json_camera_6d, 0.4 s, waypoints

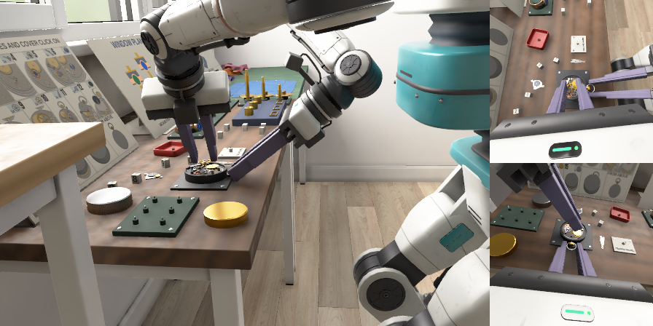R -11 11 790, -74 59 33, 16 -31 94, 24. L -74 -17 795, 10 62 78, 99 -9 -6, 23. Base. Camera 272, -6 -95 -31
{"right": {"position": [-0.011, 0.011, 0.790], "rotation": [-0.654, -0.744, -0.135, 0.163, -0.313, 0.936], "gripper": 0.024}, "left": {"position": [-0.074, -0.017, 0.795], "rotation": [-0.032, -0.783, 0.621, 0.994, -0.089, -0.060], "gripper": 0.023}, "base": [0.000, 0.000, 0.000]}

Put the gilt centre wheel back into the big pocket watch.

{"right": {"position": [-0.011, 0.011, 0.790], "rotation": [-0.654, -0.745, -0.134, 0.163, -0.311, 0.936], "gripper": 0.014}, "left": {"position": [-0.073, -0.010, 0.797], "rotation": [-0.034, -0.783, 0.621, 0.994, -0.088, -0.057], "gripper": 0.020}, "base": [0.000, 0.000, 0.000]}
